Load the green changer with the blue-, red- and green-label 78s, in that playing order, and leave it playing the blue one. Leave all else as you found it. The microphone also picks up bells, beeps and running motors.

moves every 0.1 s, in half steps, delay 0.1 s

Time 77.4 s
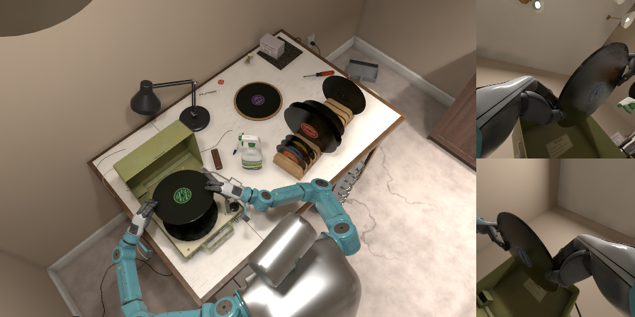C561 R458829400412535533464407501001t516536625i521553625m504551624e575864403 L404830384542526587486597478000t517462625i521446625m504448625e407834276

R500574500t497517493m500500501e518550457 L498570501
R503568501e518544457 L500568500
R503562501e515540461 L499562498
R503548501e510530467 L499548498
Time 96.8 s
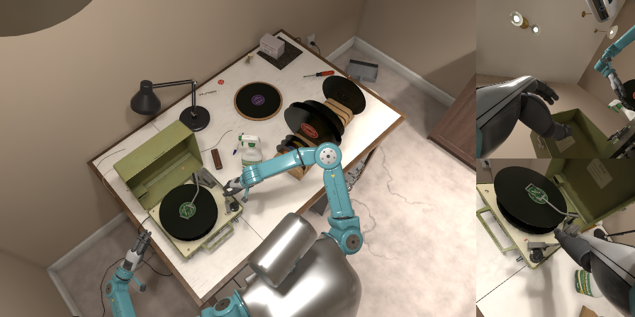C561 R492853403525596484421530553005t557594585i528631609m505599627e569778407 L399838354541519589479597489060t515490625i521416625m504416625e410831257

Rt478485510i501484510m500440441
Rt484491503
Rt492496501i500493504
Rt497497501m500500493
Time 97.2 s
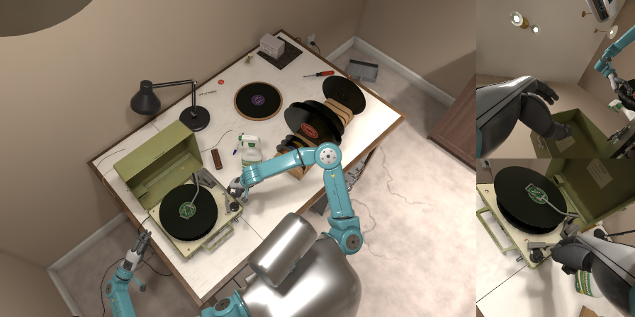C561 R492853403525596484421530553000t534580594i529615619m505540570e569778407 L399838354541519589479597489060t515490625i521416625m504416625e410831257

R500504500t499498501i500496502
R498528501t500498500
R498554501
R498568501498500501500
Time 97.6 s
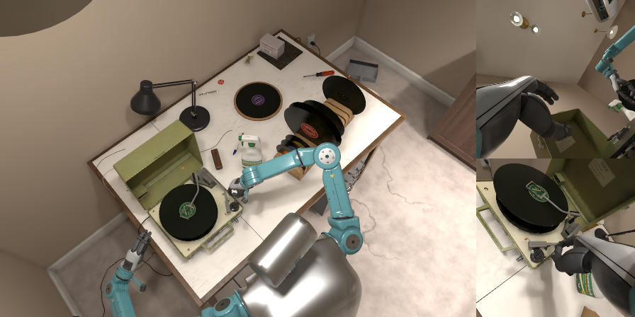C561 R492857403525595484421530553000t533578595i529610621m505540565e568779408 L399838354541519589479597489060t515490625i521416625m504416625e410830257

R498566501
R498558501e484518505
R500546500e485514503
R503534501
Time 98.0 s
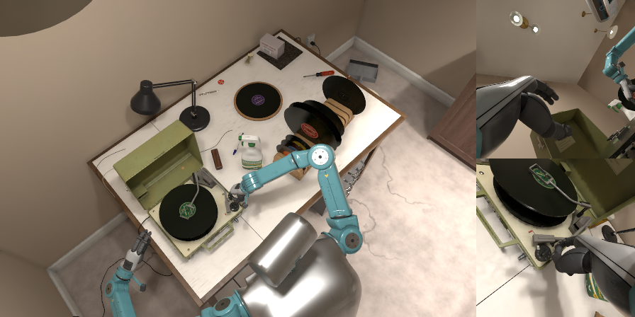C561 R491871403525595483421530553000t533578594i529610621m505540565e564785410 L399839354541519589479597489060t515490625i521416625m504416625e410831257

R507524500
R514514500
R519506500
R521502499
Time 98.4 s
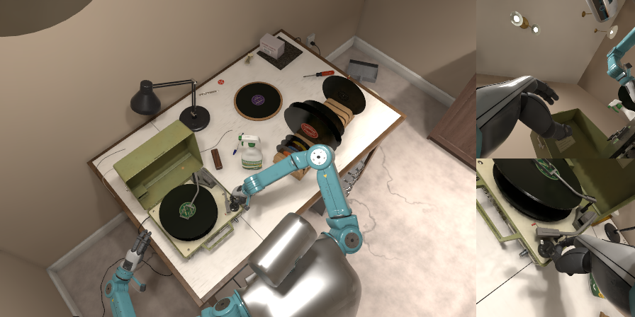C561 R493874403524596483420529553000t533578594i529611621m505540565e565787411 L399838354541519589479597489060t515490625i521416625m504416625e410831257

R524504496
R524504494i498497501
R524504489i498494502e519506507
R519502485e517510508
